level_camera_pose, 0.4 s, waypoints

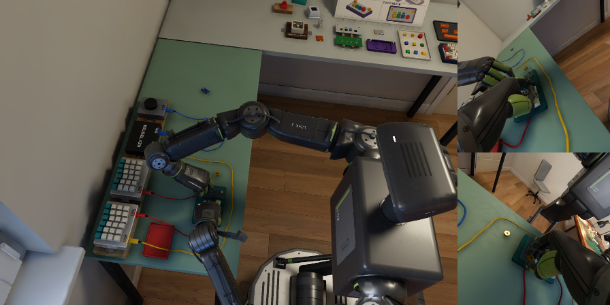R -48 1092 572, 6 100 -1, 99 -6 -12, 12, tips 16 34 124, 24 61 125, 6 61 125, -10 40 65, -21 39 59. L -2 1128 469, 1 99 11, -5 11 -99, 0, tips 33 -78 94, 29 -110 121, 6 -40 64, -10 -38 59, -22 -38 55. Base. Camera 1140, 4 84 55, 100 -4 0
R488773393506600499599494488012t500500500i500500500m500500500r500500500l500500500 L499782367501599511495511401000t500500500i500500500m500500500r500500500l500500500 B500500500

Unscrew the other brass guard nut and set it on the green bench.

R488772393504600495552494415021t499495500i499505500m500503500 L499785366500600506495506400000t500499500i498520504
